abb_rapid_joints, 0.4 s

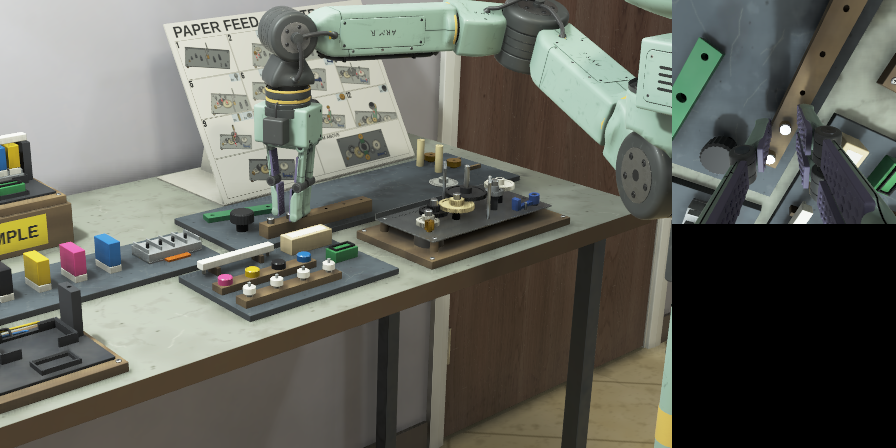R joints 23 107 -88 94 -72 91 136, 705 225 49, -1 0 -100, -91 -42 0, 22. Torso joints 552. Base. Camera -505 1156 570, 72 -61 -34, -64 -77 1
MoveAbsJ [23.4,107.5,-88.1,93.6,-72.1,90.7,136.1], vmax, fine, tool0;
g_MoveTo 21.9;
Set_torso [552.1];
Set_base [0.0,0.0,0.0];

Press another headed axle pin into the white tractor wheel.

MoveAbsJ [23.5,107.4,-88.3,93.7,-72.2,90.4,136.6], vmax, fine, tool0;
g_MoveTo 0.0;
